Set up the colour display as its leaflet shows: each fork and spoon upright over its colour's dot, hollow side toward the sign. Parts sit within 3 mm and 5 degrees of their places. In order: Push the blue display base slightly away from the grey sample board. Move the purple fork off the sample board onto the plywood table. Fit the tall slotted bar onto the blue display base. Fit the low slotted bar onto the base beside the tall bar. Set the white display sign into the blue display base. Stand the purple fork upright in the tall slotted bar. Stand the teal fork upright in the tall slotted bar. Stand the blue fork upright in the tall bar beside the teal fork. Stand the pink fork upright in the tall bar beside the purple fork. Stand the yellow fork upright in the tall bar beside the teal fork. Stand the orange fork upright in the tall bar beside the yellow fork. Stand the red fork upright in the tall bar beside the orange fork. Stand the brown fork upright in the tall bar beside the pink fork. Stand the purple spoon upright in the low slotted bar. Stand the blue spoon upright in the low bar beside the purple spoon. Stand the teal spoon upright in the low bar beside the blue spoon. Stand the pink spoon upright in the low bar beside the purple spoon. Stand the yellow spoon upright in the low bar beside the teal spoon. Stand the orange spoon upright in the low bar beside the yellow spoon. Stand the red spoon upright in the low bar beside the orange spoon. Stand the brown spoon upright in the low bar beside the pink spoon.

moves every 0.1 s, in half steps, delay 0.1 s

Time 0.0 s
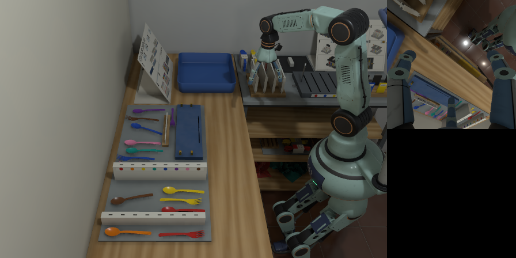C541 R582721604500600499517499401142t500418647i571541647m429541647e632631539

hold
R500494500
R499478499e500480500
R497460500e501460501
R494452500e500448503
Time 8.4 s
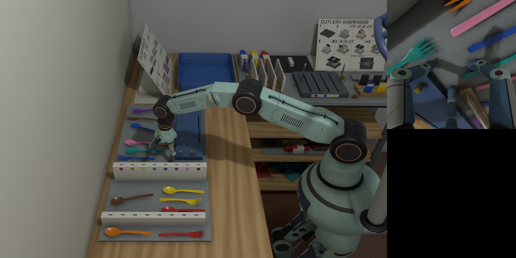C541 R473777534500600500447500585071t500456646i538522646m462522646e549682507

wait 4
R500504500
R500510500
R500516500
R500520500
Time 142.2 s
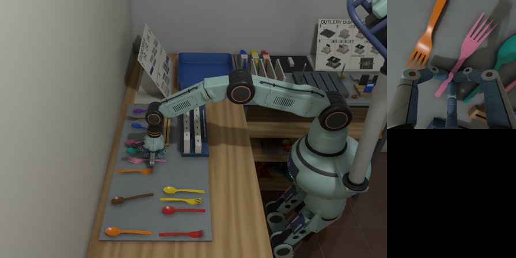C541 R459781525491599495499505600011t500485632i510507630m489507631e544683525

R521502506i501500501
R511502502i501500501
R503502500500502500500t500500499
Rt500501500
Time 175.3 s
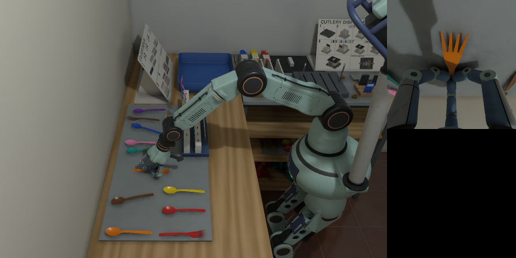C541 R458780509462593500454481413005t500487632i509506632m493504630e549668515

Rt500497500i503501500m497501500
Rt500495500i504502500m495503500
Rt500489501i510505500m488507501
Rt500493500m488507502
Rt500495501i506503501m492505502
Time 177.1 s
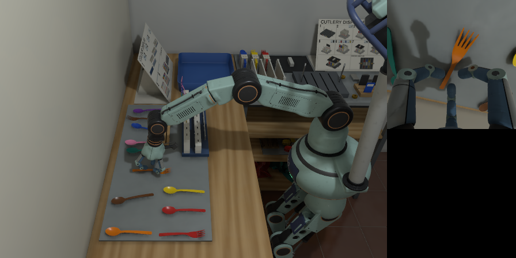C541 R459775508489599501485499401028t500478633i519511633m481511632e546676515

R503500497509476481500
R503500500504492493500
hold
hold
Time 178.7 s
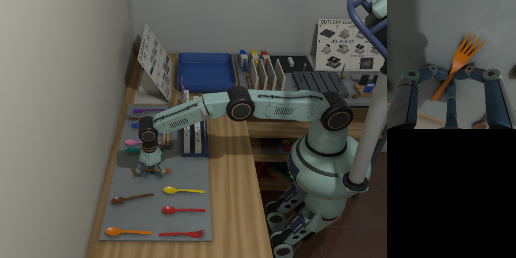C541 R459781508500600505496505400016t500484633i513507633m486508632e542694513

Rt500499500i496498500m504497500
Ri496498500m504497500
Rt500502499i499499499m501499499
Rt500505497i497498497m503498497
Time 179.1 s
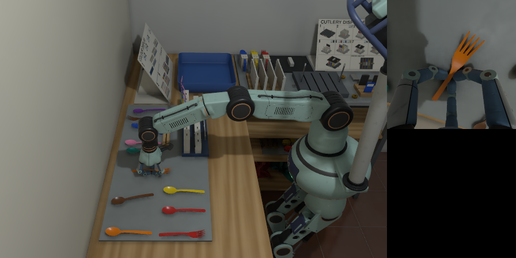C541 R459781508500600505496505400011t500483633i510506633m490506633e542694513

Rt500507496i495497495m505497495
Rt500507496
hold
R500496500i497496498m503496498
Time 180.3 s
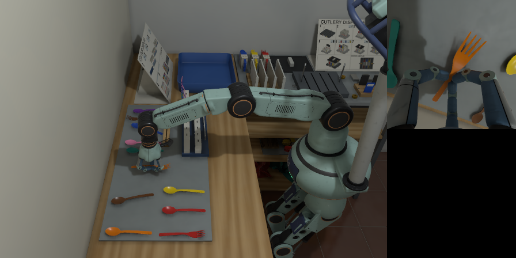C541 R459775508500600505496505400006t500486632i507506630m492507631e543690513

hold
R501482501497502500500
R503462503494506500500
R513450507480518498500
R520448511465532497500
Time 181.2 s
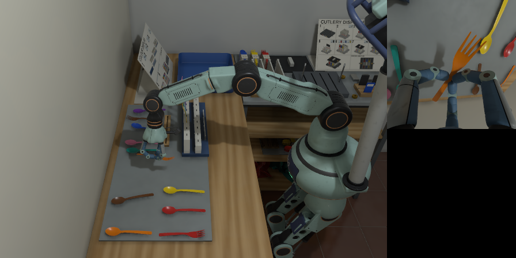C541 R465760509498596472464473411006t500486632i507506630m492507631e548671524

R532454516450558492500
R533456517450560492500
R535456521453560492500
R536456523454560490500
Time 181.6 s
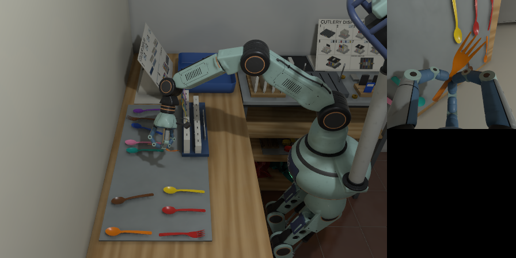C541 R471749512483580443431449449006t500486632i507506630m492507631e556657534

R538456524453558489500
R538458527454558487500
R536462531454558487500
R537466537453560489500
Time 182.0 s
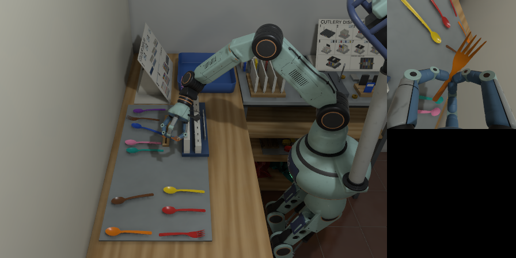C541 R479739517459561432415447503006t500486632i507506630m492507631e567645540

R534470543454560490500
R533472547453558492500
R531476551453558495500
R529480557453558497500
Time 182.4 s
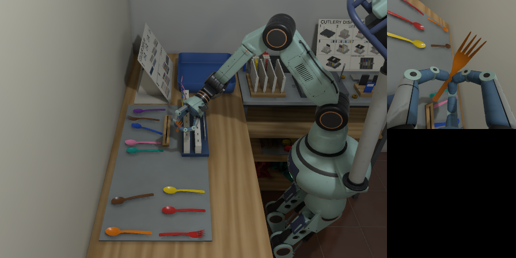C541 R486732526433541438426463556006t500486632i507506630m492507631e576637543

R528484561452560502500
R526486566455560504500
R525494567463554507500
R521502563472548507500
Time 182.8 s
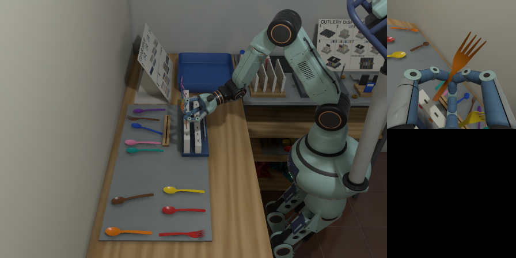C541 R492728540410523462459490591006t500486632i507506630m492507631e580635545

R509514549482536505500
R498522534489524503500
R486526515494514503500
R482526502
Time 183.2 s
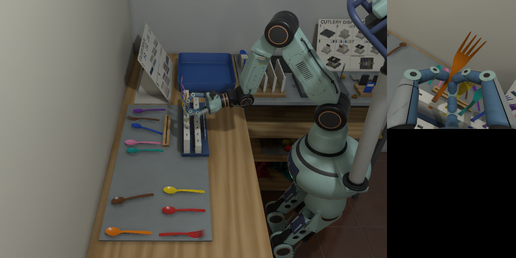C541 R494729551403516484484503599006t500486632i507506630m492507631e577637546

R486516498
hold
hold
hold
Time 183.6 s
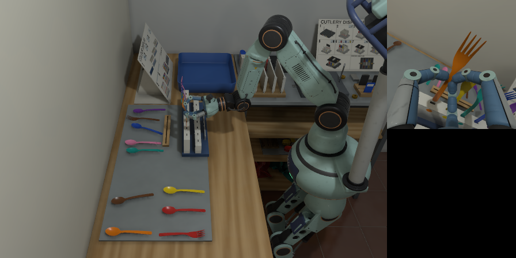C541 R491733552402514488488504599006t500486632i507506630m492507631e573641547

R500502500
hold
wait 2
R500502500
R500506500
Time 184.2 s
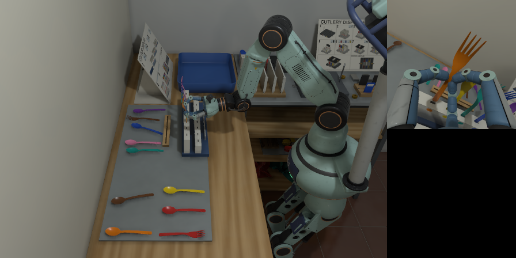C541 R491733552402514488488504599006t500486632i507506630m492507631e573641547

R500510500
R500508500
R500506500
R500504500
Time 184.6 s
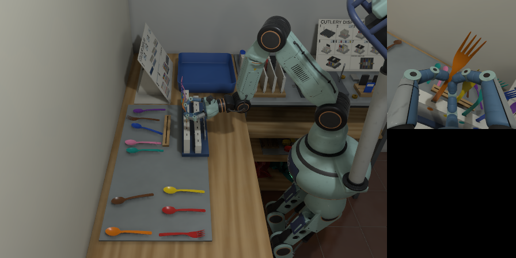C541 R491735552402514488488504599006t500486632i507506630m492507631e572642547

R499504501
R499506501
R500506500
R500504500
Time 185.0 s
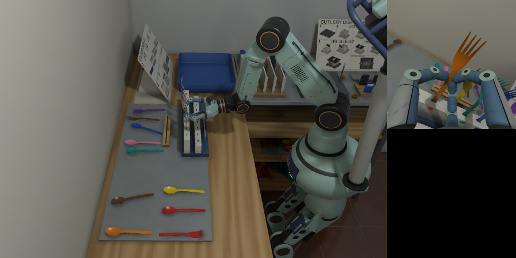C541 R491736552402514488488504599006t500486632i507506630m492507631e571643548

R500504500
R500508500
R500510500
R500510500
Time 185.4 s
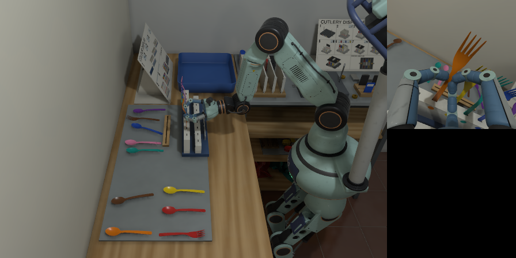C541 R491737552402514488488504599006t500486632i507506630m492507631e570644548

R500512500
R499512499
R499512499
R500510500
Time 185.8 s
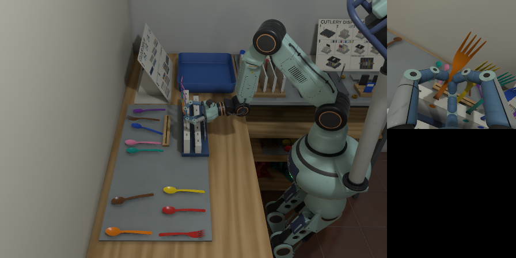C541 R491740552402514488488504599006t500486632i507506630m492507631e569646549

R500512500
R499512501500498497500
R499512501
R500510500
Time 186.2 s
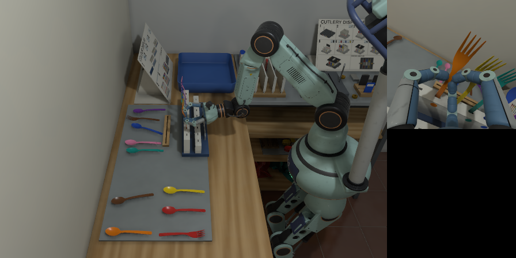C541 R491742552402515487488504599006t500486632i507506630m492507631e567648550

R500508500
R500506500
R500506500
hold
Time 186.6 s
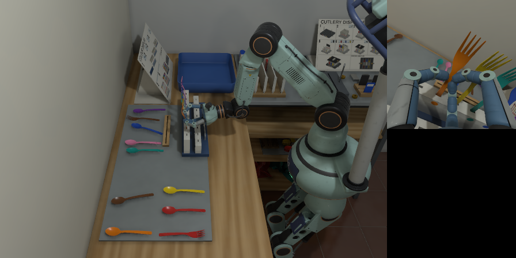C541 R491744552402515487487504599006t500486632i507506630m492507631e566649550

R500502500
R500502500
hold
R500500500
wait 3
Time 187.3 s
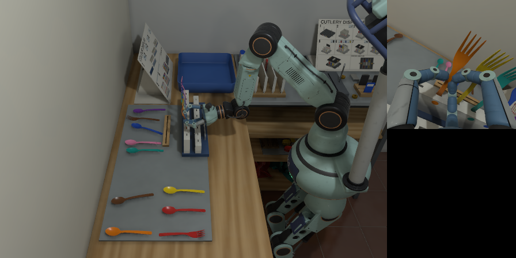C541 R491745552402516487487504599006t500486632i507506630m492507631e566650550

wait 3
Rt500504498i499498499m501497499
Rt500500499i504500500m496500500
Rt500497500i507502502m493502502
Rt500497500i508503502m493502502
Rt500497500i507503502m493502502
Ri504501501m496501501
Rt500499500i501500500m499500500
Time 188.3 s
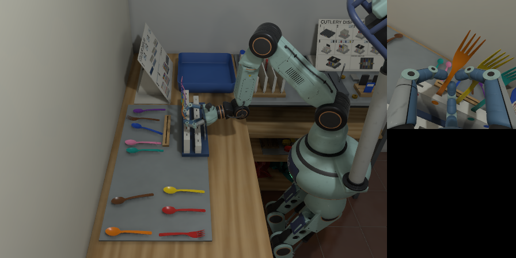C541 R491745552402516487487504599016t500483633i513508632m487508632e566650550

Rt500501500
Rt500501500
Rm501500500
hold
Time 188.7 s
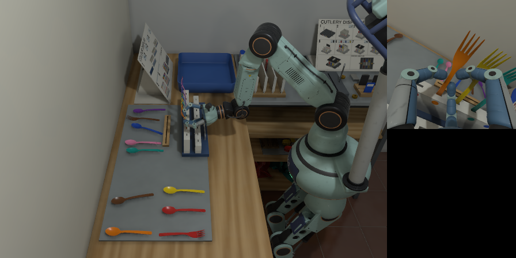C541 R491745552402516487487504599019t500483633i515509632m484509632e566650550

hold
R510498501
R524494501
R532492489500494500500
R534490472499484499500
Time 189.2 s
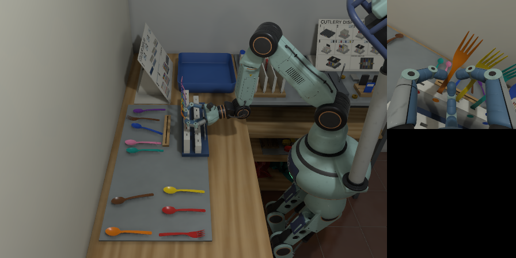C541 R492744552402516487487504599019t500483633i515509632m485509632e567649551

R531492447500470497500
R526492420501458496500t500495500i504502500m496502500
R523496399504446496500
R523500385507436496500
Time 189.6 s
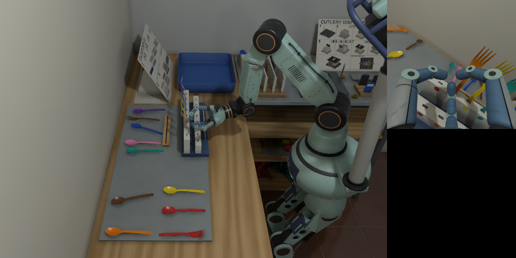C541 R499742543406517472472505596019t500483632i515509632m485509632e570646551

R517506379513430495500
R510512375517426497500
R503520374523424502500
R497524377527422506500
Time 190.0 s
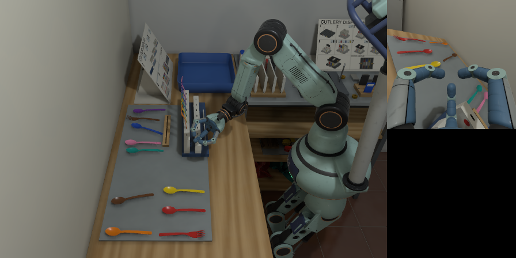C541 R504743514433524429427499568028t500478632i519511633m481511633e568645546

R490524384529424510500
R488526390532426513500
R487526394534428516500
R487524400536432520500
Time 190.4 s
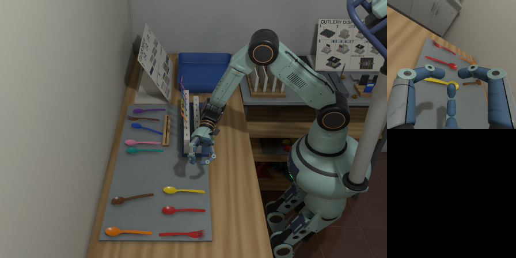C541 R504749488478539411403484517028t500478632i519511633m481511633e561650534

R486522407536434526500
R486520413536436526500
R484520417538438527500
R485520420539438531500
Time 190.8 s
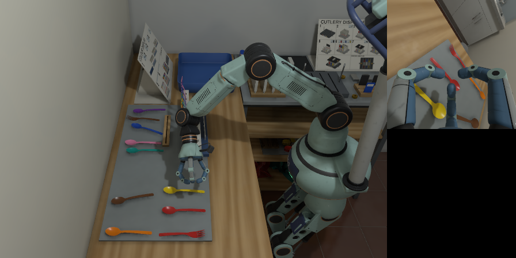C541 R502755468513562422412471462028t500478632i519511633m481511633e556656519

R483520424539440531500
R482520426541440533500
R483524427544444532500
R483526427544446535500
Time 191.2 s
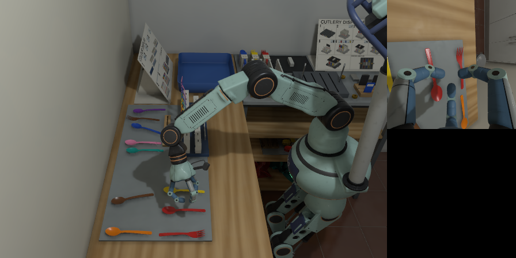C541 R498760452525585454448472419028t500478632i519511633m481511633e554663501

R483526427544448535500
R483526430541454535500
R487530441534464531500
R490534455523474525500
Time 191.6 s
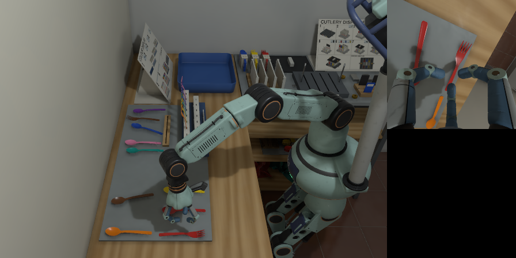C541 R494766437512599492488494401028t500478632i519511633m481511633e557673482

R495538473513484515500
R498538490
R500524500
R501510501501500501500
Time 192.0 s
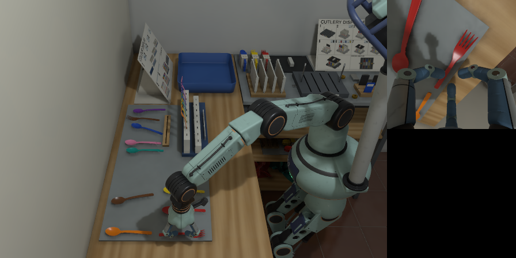C541 R492774431500600505501505400028t500478632i519511633m481511633e559680474

hold
hold
hold
R501510501
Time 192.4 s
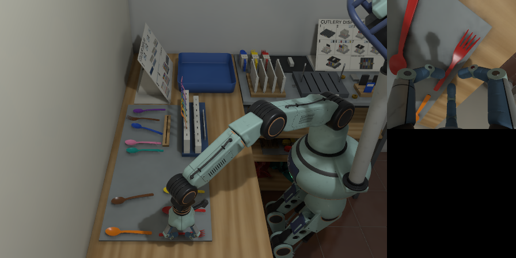C541 R492775431500600506501506400028t500478632i519511633m481511633e559680474

R503522503
R503524503
R500520500
R500514500
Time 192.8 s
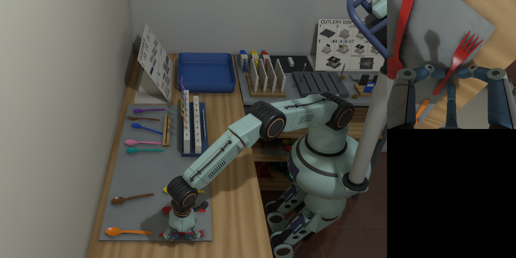C541 R493778431500600506501506400028t500478632i519511633m481511633e558682474

R500510500t500506500i496498500m504498500
R500508500
R500506500i496498500m504498500
Rt500504500i495498500m504497500
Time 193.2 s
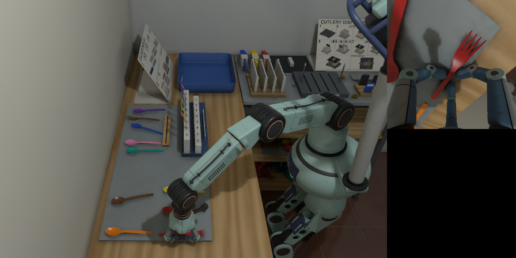C541 R493781431500600505501505400022t500482633i517509633m483510633e558683473

Rt500503500i496498500m504498500
Rt500504500i496498500m504498500
Rt500498500i496497500m504497500
Ri496497500m504497500
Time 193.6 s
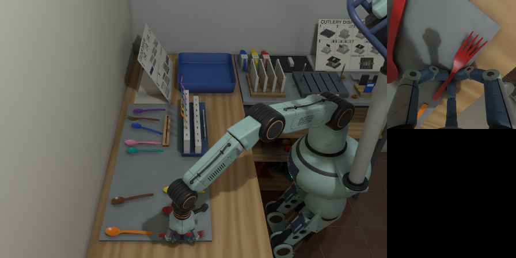C541 R493781431500600505501505400014t500485633i513508632m487508633e558683473

Rt500501499i499499499m501499499
Rt500505498i498499498m502498498
Rt500508497i496498496m504497496
Rt500507496i495497495m505496495
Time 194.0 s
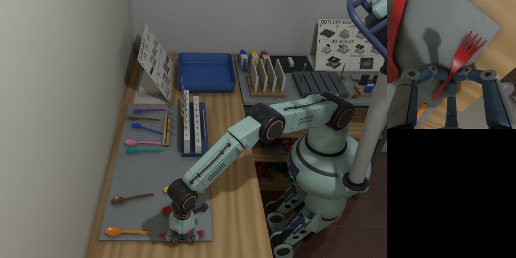C541 R493781431500600505501505400010t500484633i510506632m490506632e558683473

Rt500507496i495496496m505496496
R500496500
R500492500t500506497
R500484500
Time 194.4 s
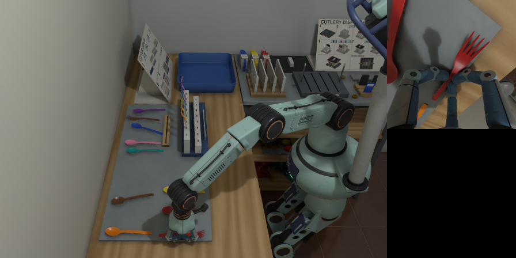C541 R493781431500600505501505400006t500486632i507506629m492506630e558683473

R500478500
R500476500
R500476500
hold
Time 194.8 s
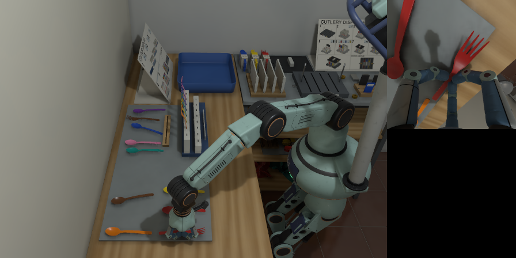C541 R493777431500600505501505400006t500486633i507506629m493506630e559681474

R501496499
hold
hold
R499482504499502499500
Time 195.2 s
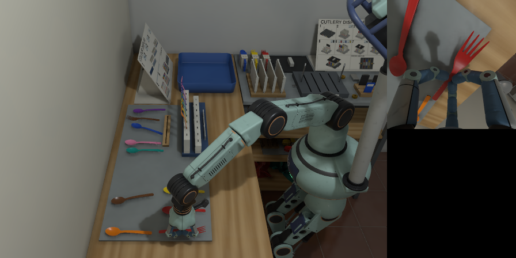C541 R493775431500600505501505400006t500486633i507506629m493506630e559680474

R499464510496506496500
R498456531488516489500
R500460555478528480500
R501460578467540474500
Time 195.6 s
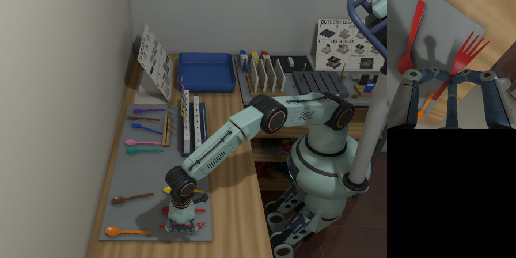C541 R493769434504600501495501400006t500486633i507506629m493506630e559675477

R502460589459550470500
R500458593455558469500
R500462591455560469500
R502464589455562472500
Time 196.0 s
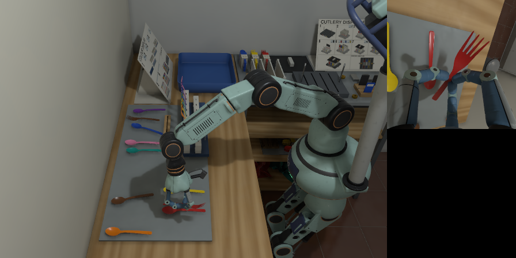C541 R494760451518593469459478411006t500486633i507506629m493506630e556663497

R503468588458562475500
R503468585460562476500
R504470583460564476500
R504470583460566479500
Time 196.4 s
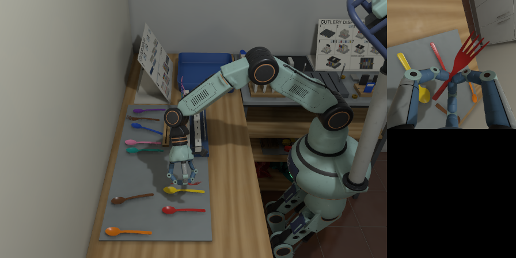C541 R494753466513577438424467444006t500486633i507506629m493506630e557654516

R503468585463566481500
R504468586461568483500
R504468586463568484500
R506468588466568487500
